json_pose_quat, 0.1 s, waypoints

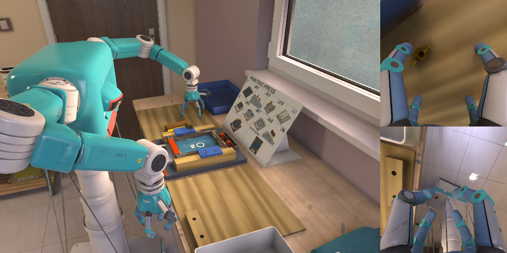R 272 -441 122, 0 0 -100, -94 34 0, 40, tips 0 -27 123, 27 0 123, 0 27 123, -27 0 123. L 461 407 33, 1 2 -100, 44 -90 -1, 119, tips 0 67 123, 66 0 123, 0 -66 123, -66 0 123. Base. Camera 321 -985 703, 8 87 -48, 99 -11 -3
{"right": {"position": [0.272, -0.441, 0.122], "rotation": [0.001, 0.576, -0.818, -0.001], "gripper": 0.040, "thumb": [0.000, -0.027, 0.123], "index": [0.027, 0.000, 0.123], "middle": [0.000, 0.027, 0.123], "ring": [-0.027, 0.000, 0.123]}, "left": {"position": [0.461, 0.407, 0.033], "rotation": [0.007, -0.974, -0.225, -0.004], "gripper": 0.119, "thumb": [0.000, 0.067, 0.123], "index": [0.066, 0.000, 0.123], "middle": [0.000, -0.066, 0.123], "ring": [-0.066, 0.000, 0.123]}, "base": [0.000, 0.000, 0.000]}

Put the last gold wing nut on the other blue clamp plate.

{"right": {"position": [0.271, -0.441, 0.122], "rotation": [0.002, 0.579, -0.815, -0.002], "gripper": 0.041, "thumb": [0.000, -0.026, 0.123]}, "left": {"position": [0.463, 0.408, 0.054], "rotation": [0.002, -0.974, -0.227, 0.000], "ring": [-0.066, 0.000, 0.124]}}
